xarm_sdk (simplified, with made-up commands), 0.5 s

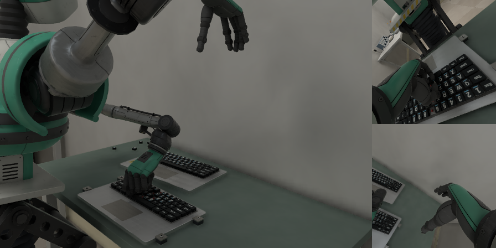R 418 -265 454, 0 0 -100, 100 0 0, 96, tips 15 -12 123, 21 106 124, 4 106 125, -13 107 122, -28 104 102. L 322 -66 17, -2 0 -100, 100 2 -2, 5, tips 17 -31 106, 18 -58 108, 6 -43 69, -10 -41 62, -21 -40 56. Base. Camera -252 -855 500, 67 69 -26, 72 -69 2
right.set_servo_cartesian([418.0, -264.5, 453.8, -179.9, -0.2, 90.1])
right.set_gripper_position(850)
right.move_thumb(14.9, -12.0, 123.1)
right.move_index(21.1, 105.6, 124.2)
right.move_middle(3.9, 106.3, 125.3)
right.move_ring(-12.6, 106.7, 121.6)
right.move_little(-28.1, 104.4, 102.2)
left.set_servo_cartesian([321.8, -66.5, 16.9, -178.9, 0.2, 91.2])
left.set_gripper_position(41)
left.move_thumb(17.4, -31.3, 106.3)
left.move_index(18.3, -58.3, 107.7)
left.move_middle(6.5, -43.5, 69.2)
left.move_ring(-9.6, -41.1, 61.6)
left.move_little(-20.9, -40.2, 56.2)
base.move(0.0, 0.0, 0.0)

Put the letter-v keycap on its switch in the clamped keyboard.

right.set_servo_cartesian([418.4, -264.4, 453.8, -179.9, -0.2, 90.1])
left.set_servo_cartesian([323.9, -66.0, 21.1, -179.0, 0.3, 91.2])
left.set_gripper_position(88)
left.move_thumb(17.5, -27.0, 105.9)
left.move_index(18.3, -61.5, 107.6)
left.move_middle(6.3, -43.4, 70.0)
left.move_ring(-9.7, -40.7, 62.0)
left.move_little(-20.6, -40.2, 56.3)
